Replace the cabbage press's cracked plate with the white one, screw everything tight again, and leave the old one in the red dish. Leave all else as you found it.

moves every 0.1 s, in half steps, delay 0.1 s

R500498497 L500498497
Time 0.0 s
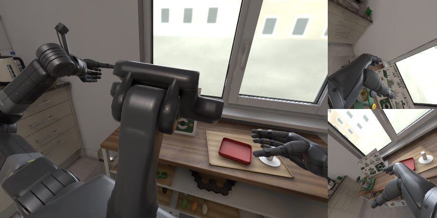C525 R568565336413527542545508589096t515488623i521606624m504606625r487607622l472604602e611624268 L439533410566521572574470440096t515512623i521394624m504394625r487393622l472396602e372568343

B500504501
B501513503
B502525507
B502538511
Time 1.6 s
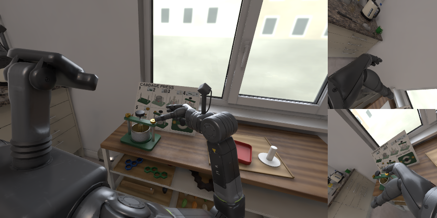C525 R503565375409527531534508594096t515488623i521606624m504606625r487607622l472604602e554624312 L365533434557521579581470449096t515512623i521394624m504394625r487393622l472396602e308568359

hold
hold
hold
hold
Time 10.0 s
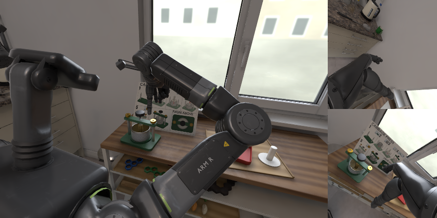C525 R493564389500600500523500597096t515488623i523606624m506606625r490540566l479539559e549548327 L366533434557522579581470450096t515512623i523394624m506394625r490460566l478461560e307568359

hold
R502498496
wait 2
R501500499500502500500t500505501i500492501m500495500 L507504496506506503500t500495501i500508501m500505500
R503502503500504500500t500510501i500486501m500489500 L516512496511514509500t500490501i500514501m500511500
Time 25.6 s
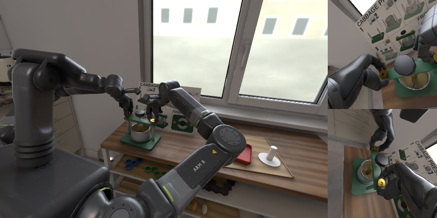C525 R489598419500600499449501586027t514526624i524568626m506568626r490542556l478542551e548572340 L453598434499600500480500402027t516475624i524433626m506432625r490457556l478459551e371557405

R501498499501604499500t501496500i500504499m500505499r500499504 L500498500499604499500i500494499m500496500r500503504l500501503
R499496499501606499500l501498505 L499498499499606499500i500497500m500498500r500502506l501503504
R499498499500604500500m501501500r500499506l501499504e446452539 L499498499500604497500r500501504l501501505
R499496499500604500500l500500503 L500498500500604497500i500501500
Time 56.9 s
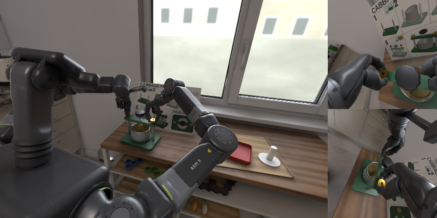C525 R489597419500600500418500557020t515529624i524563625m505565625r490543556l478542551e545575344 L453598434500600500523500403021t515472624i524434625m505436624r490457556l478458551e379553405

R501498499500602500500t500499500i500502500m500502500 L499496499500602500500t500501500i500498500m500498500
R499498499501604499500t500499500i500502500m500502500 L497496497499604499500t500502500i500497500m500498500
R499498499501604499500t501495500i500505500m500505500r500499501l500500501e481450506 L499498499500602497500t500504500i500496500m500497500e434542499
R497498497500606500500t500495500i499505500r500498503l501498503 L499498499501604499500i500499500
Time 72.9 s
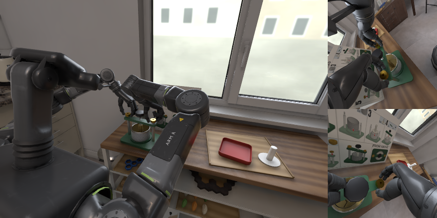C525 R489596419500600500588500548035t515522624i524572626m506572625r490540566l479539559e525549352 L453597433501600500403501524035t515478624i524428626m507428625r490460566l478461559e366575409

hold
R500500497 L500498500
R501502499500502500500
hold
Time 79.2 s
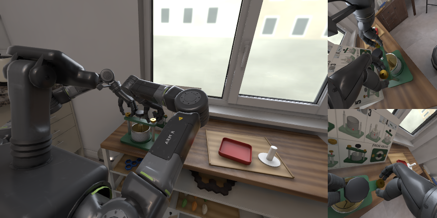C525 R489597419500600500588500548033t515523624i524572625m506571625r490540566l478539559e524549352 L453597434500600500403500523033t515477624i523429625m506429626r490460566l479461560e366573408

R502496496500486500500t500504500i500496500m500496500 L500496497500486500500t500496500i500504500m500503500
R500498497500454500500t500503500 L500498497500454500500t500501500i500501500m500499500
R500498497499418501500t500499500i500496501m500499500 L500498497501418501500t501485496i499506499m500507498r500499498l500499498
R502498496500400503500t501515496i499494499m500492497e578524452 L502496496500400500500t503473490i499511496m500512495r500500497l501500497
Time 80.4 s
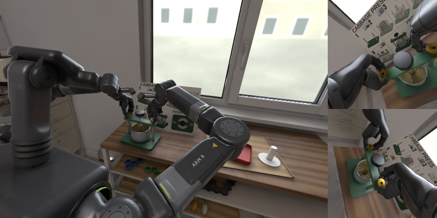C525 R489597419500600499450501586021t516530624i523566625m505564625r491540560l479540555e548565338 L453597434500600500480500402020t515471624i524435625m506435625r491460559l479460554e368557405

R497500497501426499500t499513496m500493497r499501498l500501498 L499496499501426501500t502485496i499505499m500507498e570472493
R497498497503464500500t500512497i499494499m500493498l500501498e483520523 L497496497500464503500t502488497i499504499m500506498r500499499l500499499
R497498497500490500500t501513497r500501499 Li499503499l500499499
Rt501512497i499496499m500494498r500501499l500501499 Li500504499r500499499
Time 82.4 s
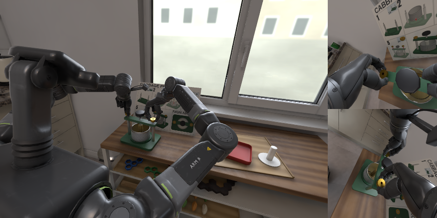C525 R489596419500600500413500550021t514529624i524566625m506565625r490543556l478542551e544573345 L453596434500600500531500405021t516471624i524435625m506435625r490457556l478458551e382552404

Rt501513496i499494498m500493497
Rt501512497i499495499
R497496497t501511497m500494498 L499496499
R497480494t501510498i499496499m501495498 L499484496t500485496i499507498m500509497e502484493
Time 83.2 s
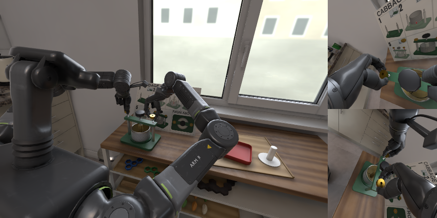C525 R489590417500600500414500552022t515528624i523566625m507565625r490543556l478542551e545570344 L453591433500600500529500404021t515471624i524436625m506435625r490457556l478458551e381546402

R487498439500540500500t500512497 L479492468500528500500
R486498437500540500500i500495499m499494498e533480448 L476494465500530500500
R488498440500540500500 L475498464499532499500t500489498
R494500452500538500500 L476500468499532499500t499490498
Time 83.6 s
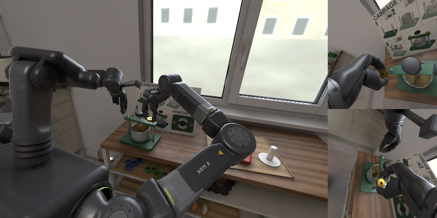C525 R487589406500600500431500573022t515528624i524566625m506565625r490543556l478542551e552567334 L449589427499600500511500401021t515472624i523435625m506435625r490457556l478458551e372546401

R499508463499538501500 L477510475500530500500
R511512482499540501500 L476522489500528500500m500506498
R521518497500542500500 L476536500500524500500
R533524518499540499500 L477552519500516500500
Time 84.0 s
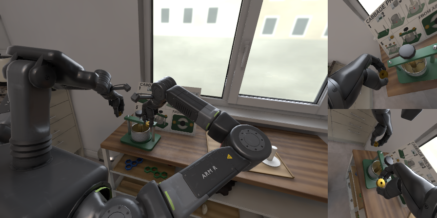C525 R487590398500600500454500589022t515529624i524566625m506565625r490543556l478542551e555564327 L444592422500600500489500401022t515472624i523435625m506435625r490457556l478458551e362549400

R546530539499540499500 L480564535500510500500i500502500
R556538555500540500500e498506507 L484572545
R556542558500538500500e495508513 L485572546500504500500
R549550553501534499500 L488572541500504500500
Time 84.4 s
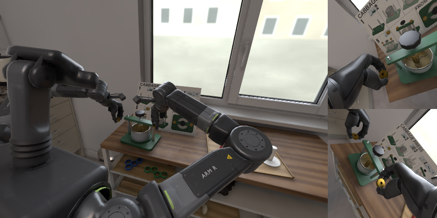C525 R495597405500600499481500598022t515529624i524566625m506565625r490543556l478542551e555565327 L440604428500600500481500402022t515472624i523435625m506434625r490457556l478458551e355558402

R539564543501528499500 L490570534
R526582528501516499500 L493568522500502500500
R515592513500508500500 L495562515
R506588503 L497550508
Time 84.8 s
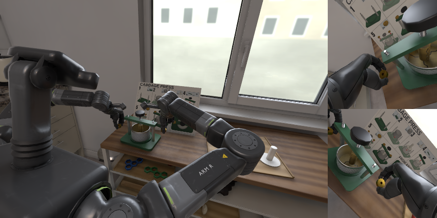C525 R504610415500600500501500600022t515529624i524566625m506565625r490543556l478542551e555570330 L438619436500600499479499402022t515472624i524435625m506434625r490457556l478458551e353566403

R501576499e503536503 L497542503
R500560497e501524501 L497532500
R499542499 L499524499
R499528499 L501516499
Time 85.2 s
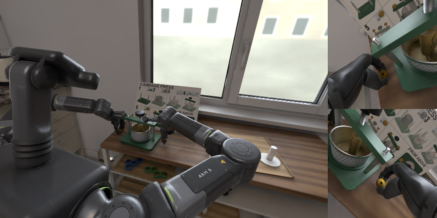C525 R505627416500600499502501600022t515529624i524566625m506565625r490543556l478542551e556577330 L438629437500600500478499402022t515472624i524435625m506434625r490457556l478458551e353571404

R499520499 L501512499
L499506499
R500502497
hold
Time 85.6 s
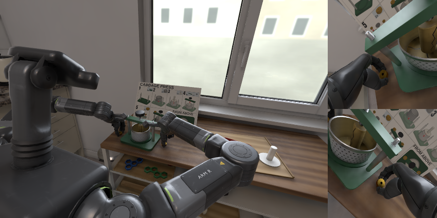C525 R505632416500600499502501600022t515529624i524566625m506565625r490543556l478542551e556580331 L438632437500600500478500402022t515472624i524435625m506434625r490457556l478458551e353573405

hold
Rt500510497m500495498 L501496499t500491498
R499496499t500504499i499498499m500498499 L501496499500502500500t500496499i500501500m500503499
Rt500499500i500501500m500501500 L500494497t500501500i500499500m500499500
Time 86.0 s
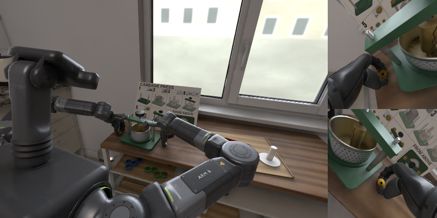C525 R505632416500600500502500600022t515528624i524566625m506565625r490543556l478542551e556580330 L438632437500600500478500402022t515472624i524435625m506434625r490457556l478458551e353573405

R499494499t500499500 L499494499501500499500
Rt500499500i500502500m500502500 Lt500502500i500498500m500498500
R500492500t500498500i500502500m500502500 L499492499500498500500t500502500i500497500m500498500
R501480499t500496500i500504500m500504500 L500472497t500504500i500496500m500496500
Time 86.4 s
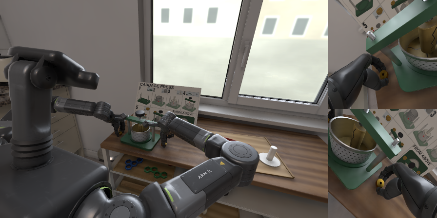C525 R504631416500600500502500600026t515526624i524568625m506567626r490543556l478542551e556580331 L438632437500600500478500402026t515474624i524433625m506432625r490457556l478458551e353573405

R500464497t500491500i500509500m500509500r500498504l500498504 L500446494t500509500i500491500m500491500r500502504l501502502e502472496
R500446492t500490500i500509500m500510500l500499503 L501420486t500514500i500486500m500487500l500501503e498456491
R501434486t500493500r500498507l501498505 L501406477501502501500t500514500i500486500m500487500r500502507l501502505
R502434479501496499500r500500504l500500503 L501422475506516503500r500500504l500501504
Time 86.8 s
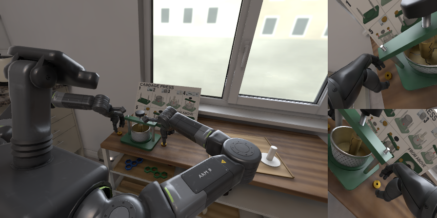C525 R505624415500600500502500600045t515517624i524577625m506577626r490541559l478541554e556577330 L438620436500600500479500402049t515485625i524421625m506421625r490459559l478459553e353568404

R501442477503490497500r500500504l500500503 L500446476508528506500m501496500r500500504
R501458480505484493500l500500502 L500458476511536506500l500500502
R499472484505478490500r500500502 L501456472511536506500r500500502
R499480484506476489500l500500501e509490481 L500452465510536505500l500500502
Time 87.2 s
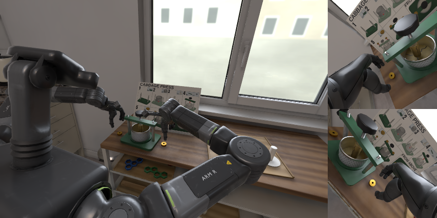C525 R505614411503600502494498600048t515515624i524578625m506579626r490541564l478540558e557572326 L438609431497600507460505409062t515492624i524415625m507415625r490459564l478460557e350563401

R501480483507474490500r500499501 L500446462510536505500r500501501
R502478482507474490500r500499501l501500501 L500444459511536506500r500501501
R501478480507474490500l501499501 L500446459511536506500
R501476477506474489500 L500448459511536506500e482480484
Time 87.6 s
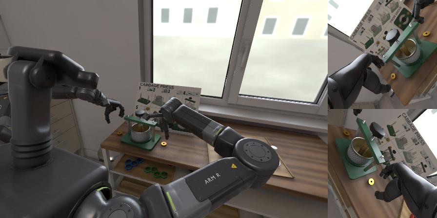C525 R506610408509599508475494597048t515515624i524578625m506579626r490540566l479540559e559571322 L438598424495599515438509422062t515492624i524415625m507415625r490460566l478460559e346560398

R501476475506474489500 L500448462511536506500
R503474473507474490500 L500446462511536506500l501501501
R503476473507474490500 L503450465510536505500
R503476473506474489500 L508456471510536505500
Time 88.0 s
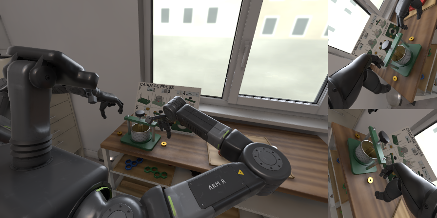C525 R506605404514598516458492590048t515515624i524578625m506579626r490540566l479539559e561570317 L438588417496597524420512441062t515492624i524415625m507415625r490460566l479461560e342556395

R503476473505476490500 L512462478511536506500
R503474473506476492500 L520468487511536506500
R503474473507474490500 L527474494513536505500
R501474472506474489500 L537482502511536506500e518496511
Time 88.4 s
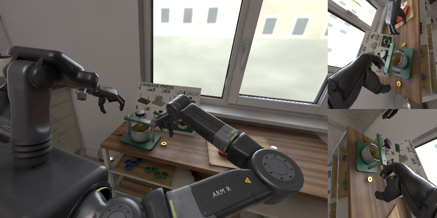C525 R507600399518596523442491581048t515515624i524578625m506579626r490540566l479539559e563570312 L442581413500595532407512465062t515492624i524415625m507415625r490460566l479461560e342555395

R503474473506474489500 L542486510511536506500e526496514
R503474473507474490500 L547492516510536505500e532500517
R503476473507474490500 L552498521511536503500
R503476473505474490500 L551500523513536505500
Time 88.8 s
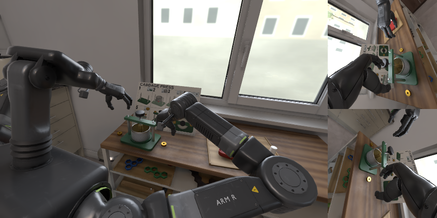C525 R508595394520593532427492568048t515515624i524578625m506579626r490540566l479539559e565570306 L451579416505592539401509491062t515492624i524415625m507415625r490460566l479461560e348554397

R503476473505476490500e502492479 L549498523513536505500
R503476473507476490500 L546500520511536506500
R501476475507478490500 L542502519511536506500
R501478477506478492500 L533504516513536505500
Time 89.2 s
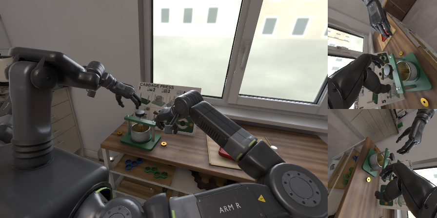C525 R509591389520590540416495554048t515515624i524578625m506579626r490540566l479539559e566570301 L461579421512589544402505517062t515492624i524415625m507415625r490460566l479461560e356556402

R501482480505482493500 L526510514511534503500
R501486483503484494500 L526522514508524503500
R501486486503486494500 L532534514504512502500
R500488489502490496500 L524542511501504501500e521512508
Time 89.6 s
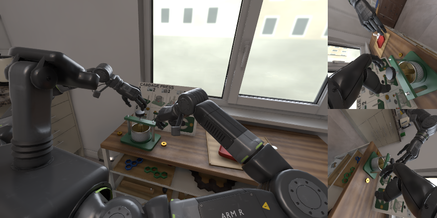C525 R509587386519587545410498543048t515515624i524578625m506579626r490540566l479539559e566570298 L468582424518587546407500536062t515492624i524415625m507415625r490460566l479461560e363560405

R500490492502494496500 L513540505
R499492493500494497500 L501530501
R497494494500496497500 L499524499
R497496497501498499500
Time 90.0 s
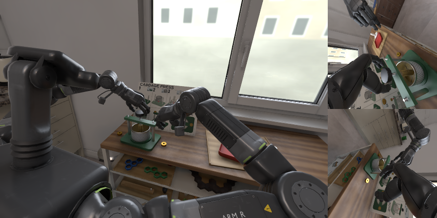C525 R510586384519586547407500538048t515515624i524578625m506579626r490540566l479539559e566570297 L471590426518587546407500537062t515492624i524415625m507415625r490460566l479461560e366562406

hold
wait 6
R497498500
hold
hold
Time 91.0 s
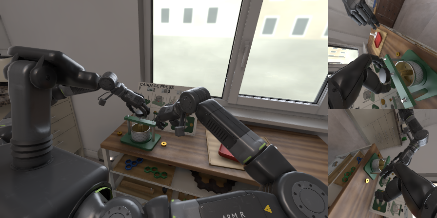C525 R509586384519586547407500537048t515515624i524578625m506579626r490540566l479539559e566570297 L471591426518587546407500537062t515492624i524415625m507415625r490460566l479461560e365563406

hold
Lt500495500i500506500m500506500
L499498499500502500500t500489500i500512500m500511500
Lt500489500i500512500m500512500
L499498499500500500500t500489500i500512500m500512500
Lt501496499i500503499m500502499
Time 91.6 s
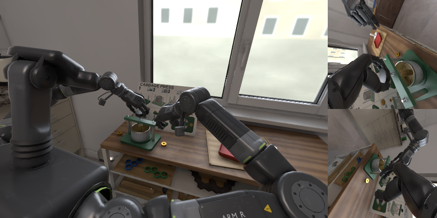C525 R509586384519586547407500537048t515515624i524578625m506579626r490540566l479539559e566570297 L471591426519587546408500538046t515485625i524424625m507424626r490460566l479461560e365564406

L496500498t502481496i499508498m499508497r500500498l500499498
Lt503466491i498514497m499514495r500500497l501500497
Lt503463489i498517496m499516494l501500497
Lt504462488i498520495m500519493r500500497l501500497
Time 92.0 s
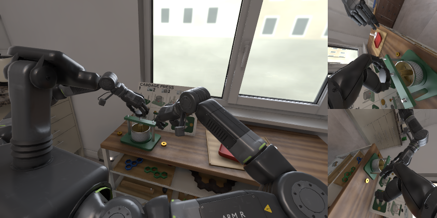C525 R509586384519586547407500537048t515515624i524578625m506579626r490540566l479539559e566570297 L471591426518587546407500538044t515484624i524425625m506425625r490460564l479461558e365564406

L499498499i498521495r500500497
Lr500500497l500500498
Lr500500497l500500498
L499494499
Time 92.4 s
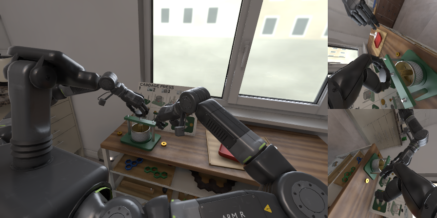C525 R509586384519586547407500537048t515515624i524578625m506579626r490540566l479539559e566570297 L471591426518587546407500537043t515483624i524425625m507425625r491460560l479461555e365563406

L499490499t503463488r499499498l500499498
L499484499
L499476499
L497472497r500499498l500499499
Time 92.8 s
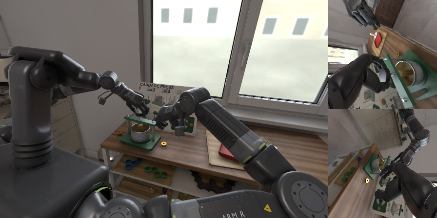C525 R509586384519586547407500537048t515515624i524578625m506579626r490540566l479539559e566570297 L471590426518587546407499538043t515483624i524425625m507425625r490460558l479460553e366563406

L497466497
L497458500
R496498501 L497450508r500498499l500499499
R480498513 L490458536
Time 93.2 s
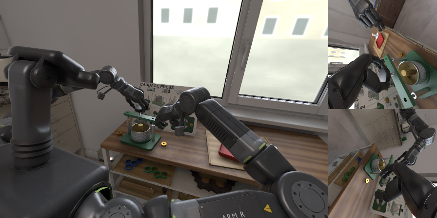C525 R509586384519586547407500537048t515515624i524578625m506579626r490540566l479539559e566570297 L471583426518587546407500537043t515483624i524425625m507425625r490459556l478459552e366561406

R459498529 L484474566e510500502
R437498547 L478490591e508508503
R422498560 L476496595
R415498564 L478496588
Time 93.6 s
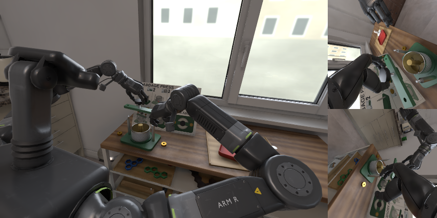C525 R501586391519586547407500537048t515515624i524578625m506579626r490540566l479539559e565568305 L468579440518587546407500538043t515483624i524425625m507425625r490457556l478458551e368560406

R414500566e456472597 L481496574
R418504567e452478593 L485494563
R423510570e448486588 L487494550
R432522574e445498585 L491496538
